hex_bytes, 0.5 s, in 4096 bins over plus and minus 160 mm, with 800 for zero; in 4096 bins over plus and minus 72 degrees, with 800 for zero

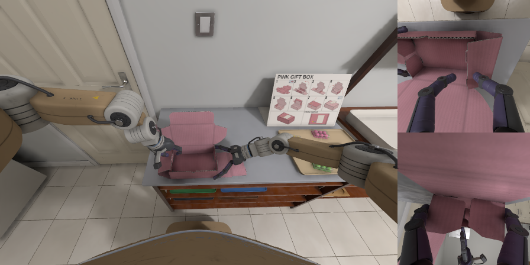R 72 578 321, -84 54 3, 2 9 -100, 126, tips 0 -74 146, 0 82 142. L -116 495 308, 18 95 27, -98 20 -4, 32, tips 0 26 147, 0 -22 146. Base. Head 0 49. Camera 605, 0 75 66, 100 0 0

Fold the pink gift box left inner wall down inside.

7F180780D8008008000008007FC8018007F380981BACC7DDA8C73F70FACF8007E27EC8007D9801800800800800800
